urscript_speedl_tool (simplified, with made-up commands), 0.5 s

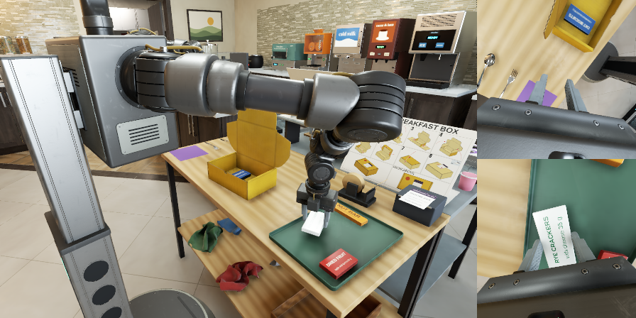R 235 519 680, 9 98 15, 86 0 -51, 55. L -155 306 1232, 17 97 -17, -54 -6 -84, 34. Base. Camera 1349, -1 41 91, 100 2 0

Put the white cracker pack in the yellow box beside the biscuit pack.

right: speedl(in_tool([0.105, -0.152, -0.066, -0.03, 0.01, 0.16]), a=5)
right: rq_move(137)
left: speedl(in_tool([0.000, 0.000, 0.000, 0.00, 0.00, 0.00]), a=5)
left: rq_move(175)
set_base([0.000, 0.000, 0.000])
